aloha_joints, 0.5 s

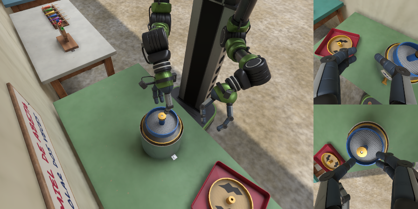R joints -37 23 95 19 -72 153, 543 173 269, 14 12 -98, -42 -89 -17, 47, tips 0 -33 145, 12 32 147, -12 31 146. L joints 37 -16 127 56 -84 57, 478 355 254, 74 19 -64, 25 -97 1, 42, tips 0 30 146, 12 -29 147, -12 -29 147. Torso joints 699. Base. Camera 872 429 840, -45 -39 -81, -66 75 0
[0.643, -0.283, 2.223, 0.969, -1.467, 0.990, 0.33, 0.000, 0.030, 0.146, 0.012, -0.029, 0.147, -0.012, -0.029, 0.147, -0.648, 0.400, 1.663, 0.324, -1.249, 2.668, 0.37, 0.000, -0.033, 0.145, 0.012, 0.032, 0.147, -0.012, 0.031, 0.146, 0.699, 0.000, 0.000, 0.000]

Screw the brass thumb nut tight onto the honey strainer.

[0.642, -0.280, 2.219, 0.967, -1.466, 0.991, 0.33, 0.000, 0.030, 0.145, 0.012, -0.030, 0.147, -0.012, -0.030, 0.147, -0.632, 0.153, 1.967, 0.380, -1.072, 2.592, 0.39, 0.000, -0.034, 0.145, 0.012, 0.033, 0.146, -0.012, 0.032, 0.146, 0.699, 0.000, 0.000, 0.000]
